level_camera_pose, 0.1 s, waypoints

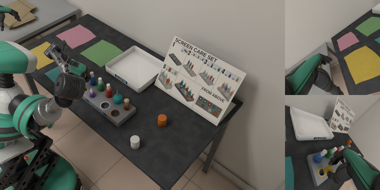R -307 1008 997, 2 100 -1, 100 -2 -9, 17, tips 15 29 124, 24 61 125, 6 63 125, -10 43 56, -22 42 51. L -760 909 1347, 0 100 0, -56 0 -83, 96, tips 15 12 123, 21 -106 124, 4 -106 125, -13 -107 122, -28 -104 102. Base. Camera 1124, 1 75 66, 100 -1 0
R423752499502600499600498491017t500500500i500500500m500500500r500500500l500500500 L310727587500600500444500417096t500500500i500500500m500500500r500500500l500500500 B500500500

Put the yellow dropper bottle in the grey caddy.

R423755499500600500600500496003t503515496i499489496m500495498
